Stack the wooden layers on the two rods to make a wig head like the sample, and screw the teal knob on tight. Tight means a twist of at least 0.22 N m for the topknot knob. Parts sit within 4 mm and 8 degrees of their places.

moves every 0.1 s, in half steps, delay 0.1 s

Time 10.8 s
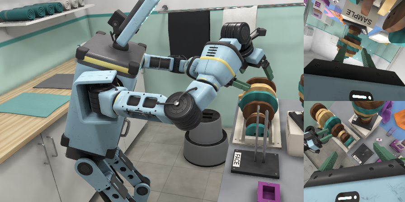C524 R587595501547582534559500419110e514598445 L598635556581536454542520589045e523627651

L477590487536494532500
L478574499533494526497
L483550502525496520500
L489534501517498513500
L494518501510498507500
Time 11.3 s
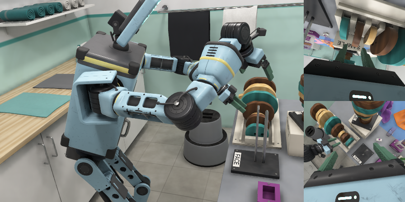C524 R587595501547582534559500419110e514598445 L592657552569568473534503594042e528625639

L497508500
hold
hold
hold
R501502498 L514516501500498500500
R500502497 L528532499
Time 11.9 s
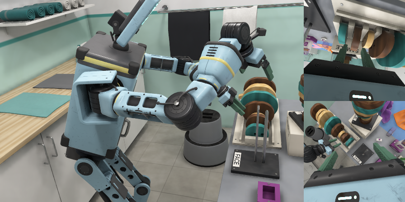C524 R587595501547581534559500419110e514598445 L591659552567571477533500594042e529625637

R501504496 L536542492500498503500
L538540486e505508471
R501502496 L535538487500500500500e504506472
R501502496 L530532490
L516520495
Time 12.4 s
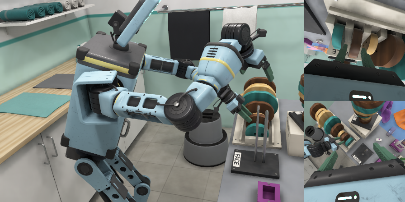C524 R588596501547582534559500419110e514598445 L599668550566572478531501595042e529628631

L506506499
hold
L500500500500500500460
L500500500500500500460
L500500500500500500463
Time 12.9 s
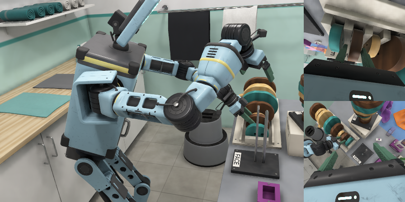C524 R588596500547581534559500419110e514598445 L602672550566572478532500595037e529629629

hold
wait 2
L500474500
L500444500
L497420500498500499500
L490416497494500501500e510460510
